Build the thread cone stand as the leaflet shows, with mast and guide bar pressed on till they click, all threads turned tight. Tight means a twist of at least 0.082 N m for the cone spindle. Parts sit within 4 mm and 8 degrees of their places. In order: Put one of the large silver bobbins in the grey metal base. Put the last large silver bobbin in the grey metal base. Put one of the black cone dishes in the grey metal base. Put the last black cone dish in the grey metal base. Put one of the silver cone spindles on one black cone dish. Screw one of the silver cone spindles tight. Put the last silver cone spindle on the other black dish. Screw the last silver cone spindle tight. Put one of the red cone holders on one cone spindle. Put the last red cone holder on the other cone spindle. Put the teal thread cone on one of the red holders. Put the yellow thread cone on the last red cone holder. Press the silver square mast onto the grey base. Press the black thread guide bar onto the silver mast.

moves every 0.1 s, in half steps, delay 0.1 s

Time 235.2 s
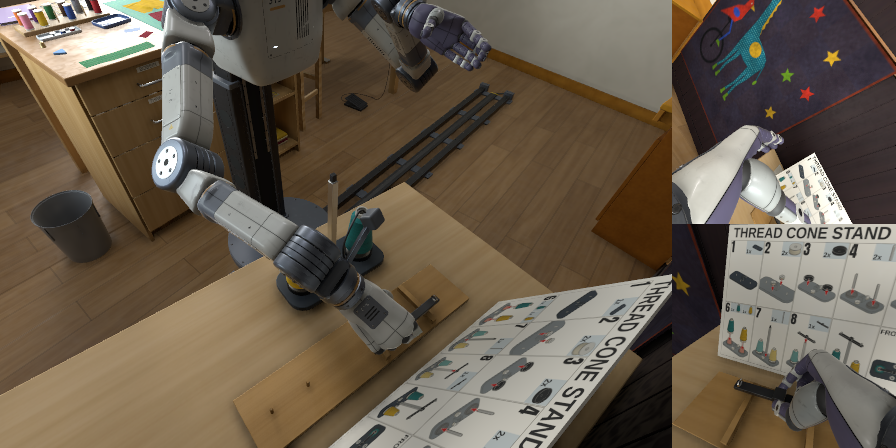C547 R531641325544583534561500420003t515533624i516559625m507544564r490541557l478541552e434611383 L556568426496502400403478504096t515512623i521394624m504394625r487393622l472396602e562624521

R477392517500498498500m500501499r499502499l500501499e462464480
R474388522
R472388522
R471388524500500500500
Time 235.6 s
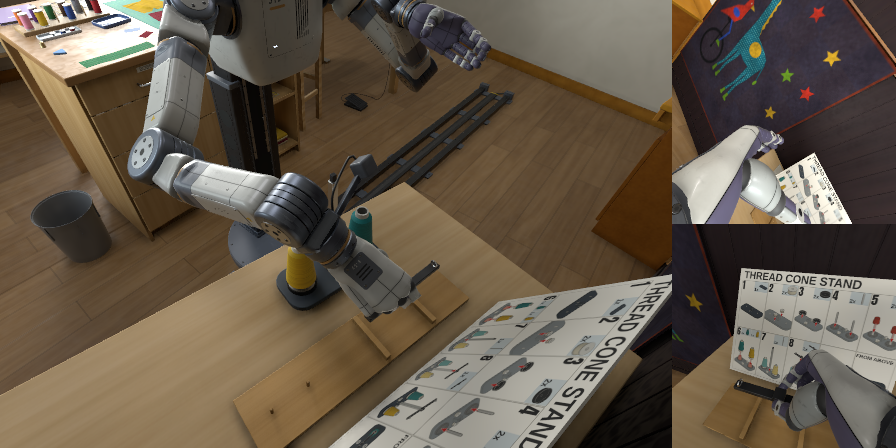C547 R527620329545583534561499421004t515533624i516559625m507545563r490543556l478542551e427605380 L556568426496502400403478504096t515512623i521394624m504394625r487393622l472396602e562624521

R467390527
R459400533
R441424547499500498500
R425454562
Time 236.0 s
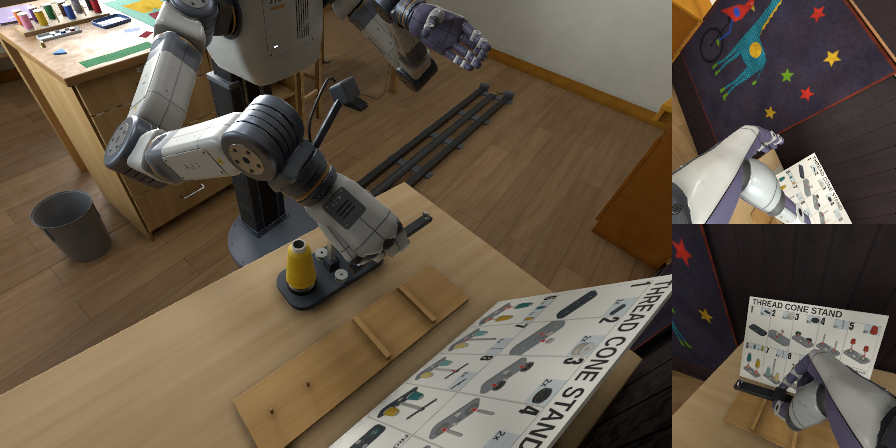C547 R519599335545583533561499421004t515533624i516559625m507545563r490543555l478542550e421598377 L556568426496502400403478504096t515512623i521394624m504394625r487393622l472396602e562624521

R415474570
R418480566500500498500
R432476557
R448470545
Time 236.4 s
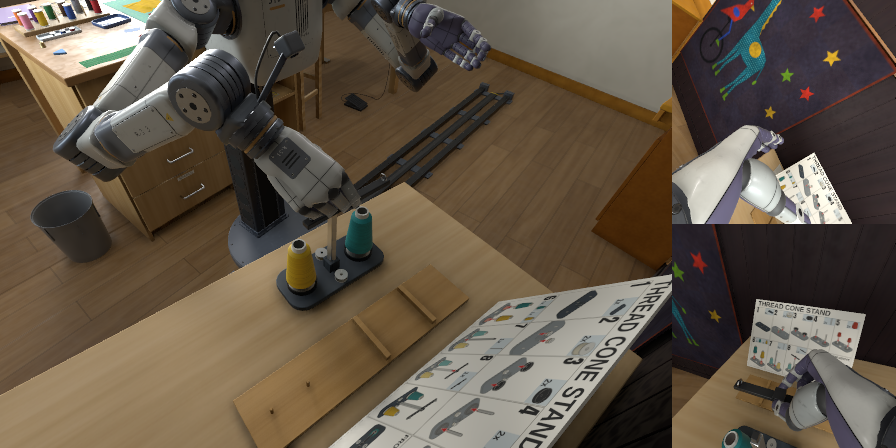C547 R503593348546583532560497420004t515533624i516559625m507545563r490543555l478542550e402596380 L555568426496502400403478504096t515512623i521394624m504394625r487393622l472396602e562624521

R463470532500498500500e450468510
R474478520
R487488509
hold
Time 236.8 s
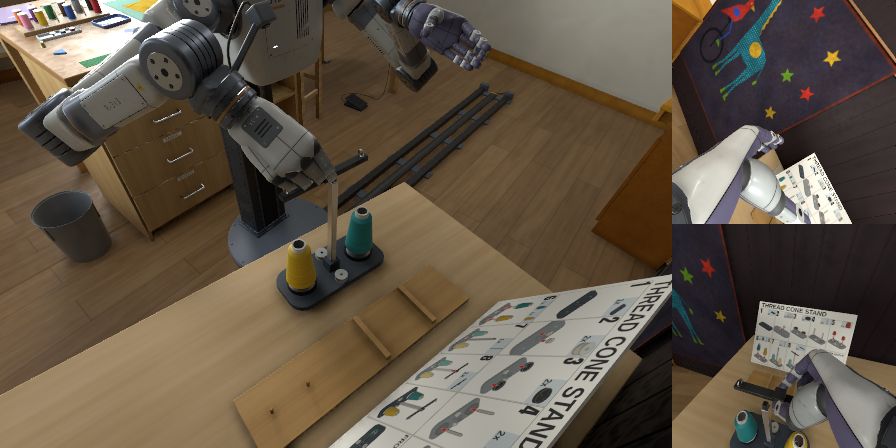C547 R496587354546583532560497420004t515533624i516559625m507545563r490543555l478542550e391590382 L556568426496502400403478504096t515512623i521394624m504394625r487393622l472396602e562624521

hold
hold
hold
R501500502
R503502505499502498500
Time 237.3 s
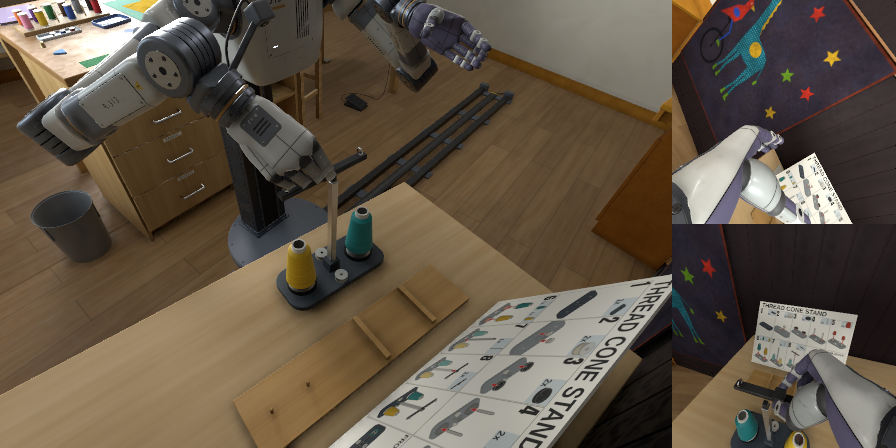C547 R496587354546583532561497420004t515533624i516559625m507545563r490543555l478542550e390590382 L556568426496502400403478504096t515512623i521394624m504394625r487393622l472396602e562624521

R506504508
R506506510498502500500
R505504512498502500500
R506504510499502498500
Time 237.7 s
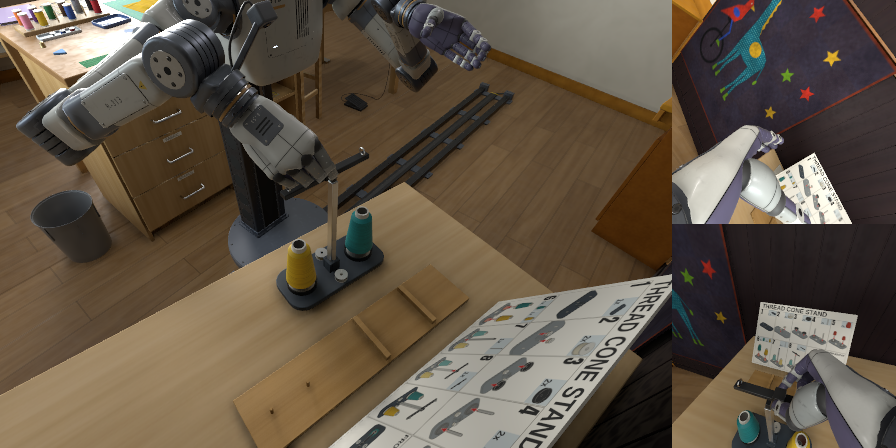C547 R497588355547583531560496420004t515533624i516559625m507545563r490543555l478542550e390590382 L556568426496502400403478504096t515512623i521394624m504394625r487393622l472396602e562624521

R506504510499504498500
R506504510
R506504510498502500500
R506504510498502500500
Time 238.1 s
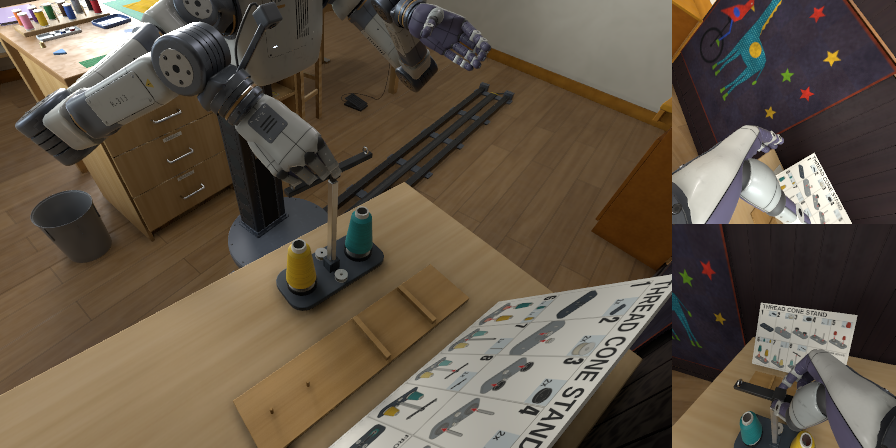C547 R498589357549582529558494419004t515533624i516559625m507545563r490543555l478542550e389590383 L556568426496502400403478504096t515512623i521394624m504394625r487393622l472396602e562624521

R504506507498502500500
R501506504
R500508500
R500508500
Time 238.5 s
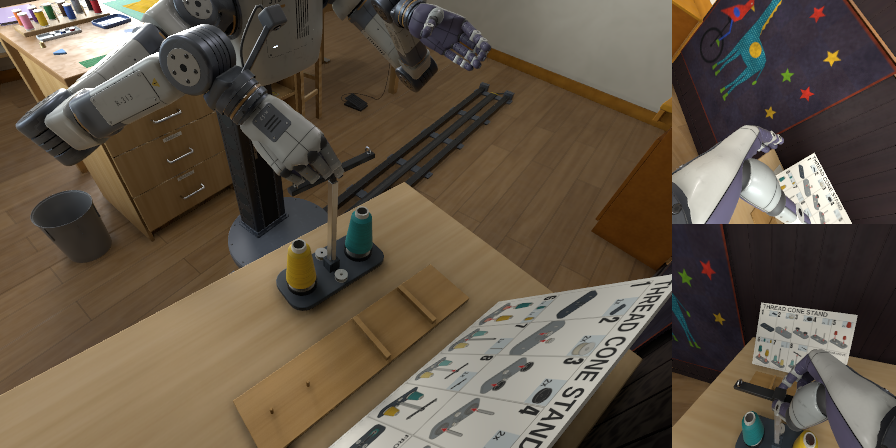C547 R499590359549583527557493418004t515533624i516559625m507545563r490543555l478542550e389590383 L556568426496502400403478504096t515512623i521394624m504394625r487393622l472396602e562624521

R500510500
R500514500
R500512498
R500510498
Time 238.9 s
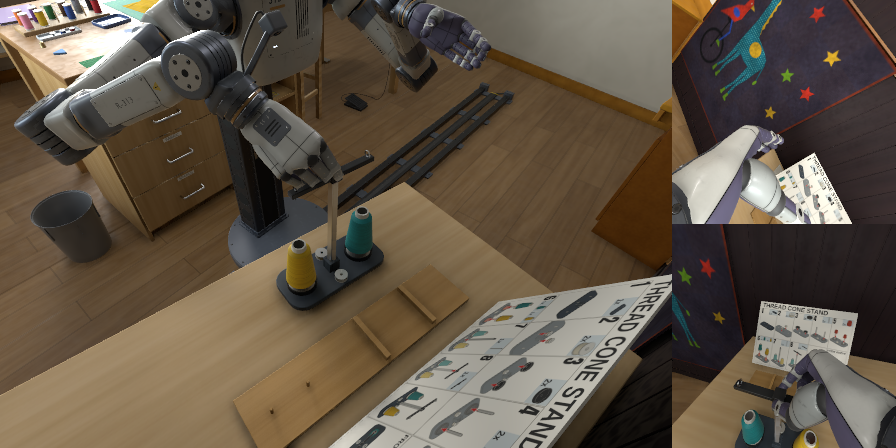C547 R499592359549583528557493418004t515533624i516559625m507545563r490543555l478542550e388591383 L556568426496502400403478504096t515512623i521394624m504394625r487393622l472396602e562624521

R500508500
R500510500
hold
hold
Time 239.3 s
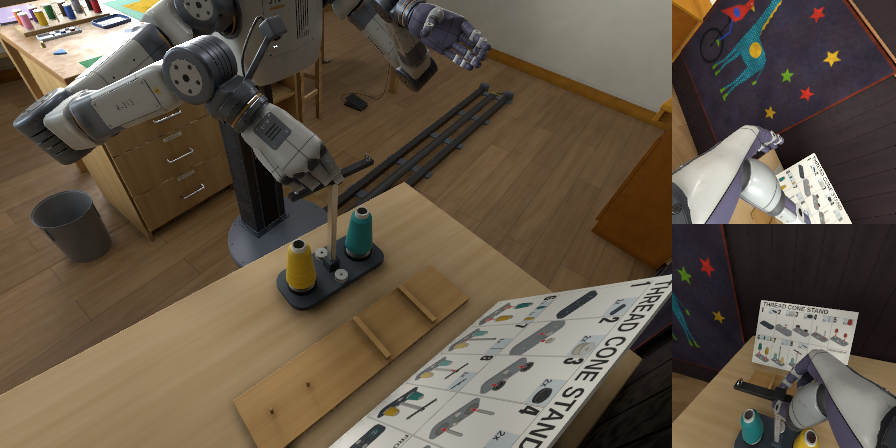C547 R499593359549583527557493418004t515534624i516560626m507545563r490543555l478542550e387591384 L556568426496502400403478504096t515512623i521394624m504394625r487393622l472396602e562624521

R500500498
hold
hold
hold
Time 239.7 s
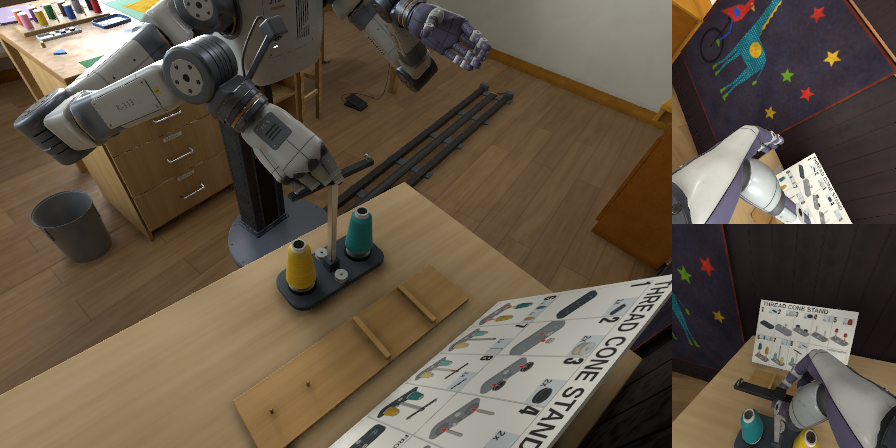C547 R499593359549583527557493418004t516534624i516560626m507545563r490543555l478542550e388591384 L556568426496502400403478504096t515512623i521394624m504394625r487393622l472396602e562624521

hold
hold
R500502500
hold
R500504498
hold
R500506500
hold
R500508498t504532485i507466481
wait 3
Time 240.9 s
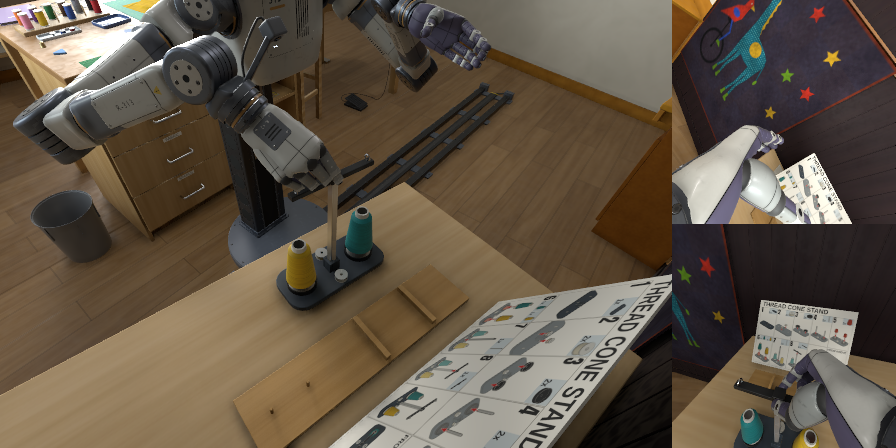C547 R499593359549583527557493418004t516533624i516559625m507545563r490543555l478542550e387591384 L556568426496502400403478504096t515512623i521394624m504394625r487393622l472396602e562624521

R502512500t504539480i508461477
R502516500t505540478i509460475
R500522500t505541478
R502526499
R502528499
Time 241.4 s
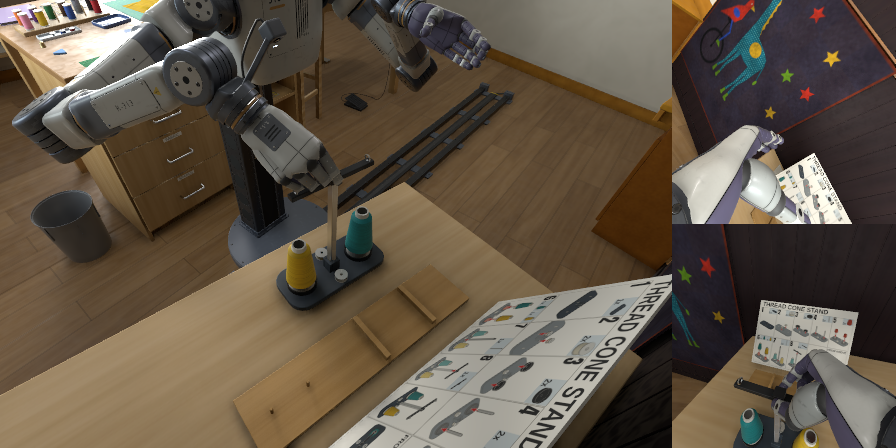C547 R499594359550583526557492418003t517534624i516560625m507545563r490543555l478542550e387591384 L555568427496502400403478504096t515512623i521394624m504394625r487393622l472396602e562624521

R502532499
R502534499
R502536499
hold
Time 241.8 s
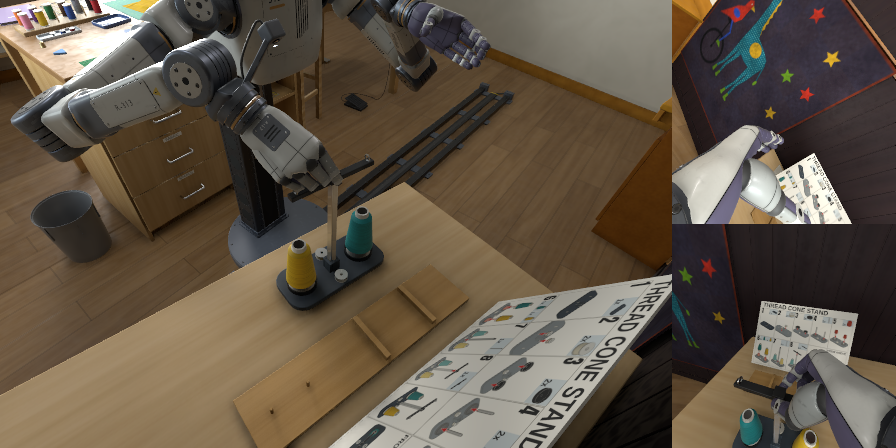C547 R499594359550583526557491419003t517534624i516560625m507545563r490543555l478542550e386590384 L555568427496502400403478504096t515512623i521394624m504394625r487393622l472396602e562624521

R505538497
R505538497505500503500
hold
hold
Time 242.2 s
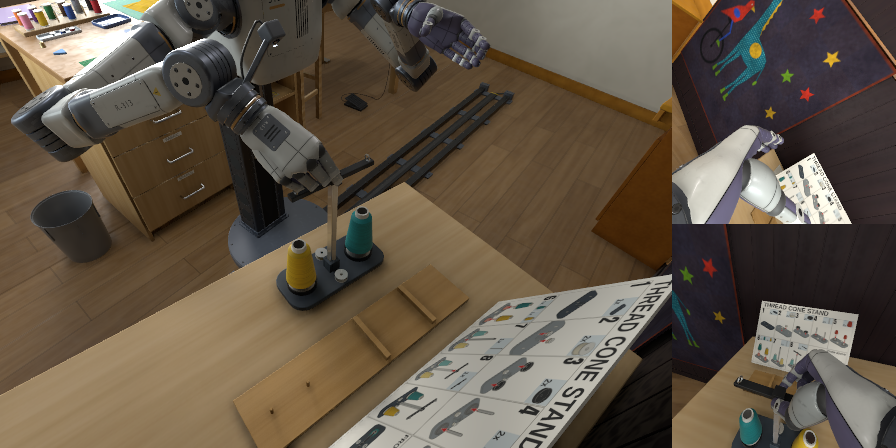C547 R499594359550583526558490419003t518535623i516560625m507545563r490543556l478542550e386591384 L555568427496502400403478504096t515512623i521394624m504394625r487393622l472396602e562624521

R503510495504500501500
R503514497506502501500
R505510497
R502504499
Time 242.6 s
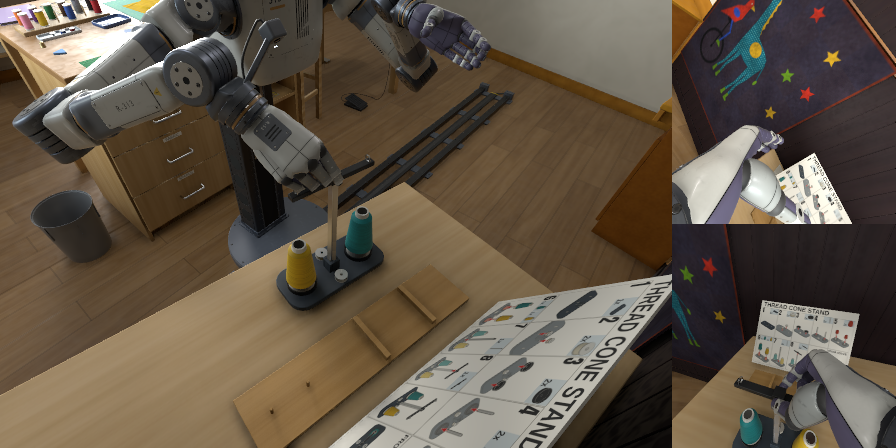C547 R499594359549583527558492419003t517534624i516560625m507545563r490543556l478542550e387591384 L556568426496502400403478504096t515512623i521394624m504394625r487393622l472396602e562624521

R503500497
R503496497
hold
hold
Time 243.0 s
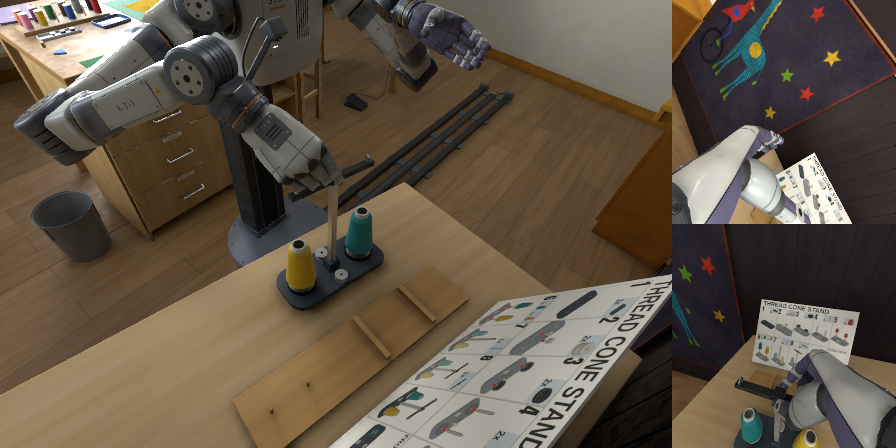C547 R499593359549583527558493419003t516534624i516560625m507545563r490543556l478542550e388591384 L556568426496502400403478504096t515512623i521394624m504394625r487393622l472396602e562624521

hold
R500496498t502522492i504477491
Rt501500500i500499500
R500494498t500498500i500502500
Rt500497500i499504500
Rt500491499i499510499m500500502r500499502l500499501
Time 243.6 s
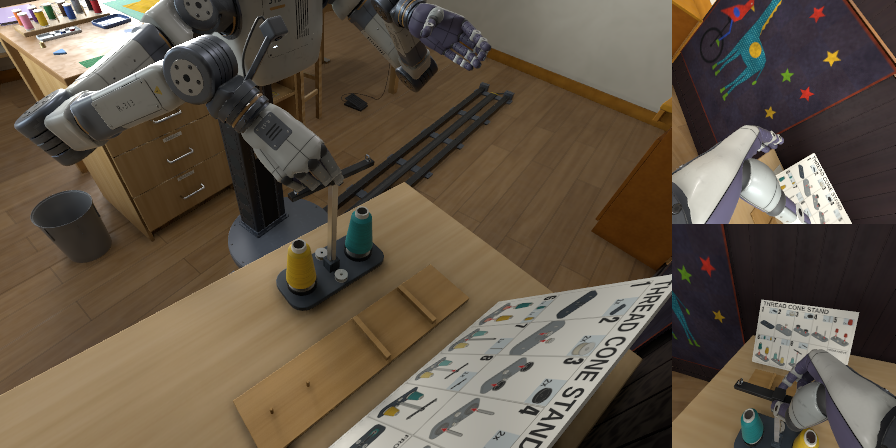C547 R499593359549583527557493418008t515530624i515562626m507545563r490543556l478542550e388591384 L556568426496502400403478504096t515512623i521394624m504394625r487393622l472396602e562624521

Rt500478499i500522499m500497504r501496504l501498505
Rt500479500i500519500m500500505r500499505l500498504
R500498500t500487500m499500506r500499503l501499505
R500486500t500497500m499500506r500501504l501499504
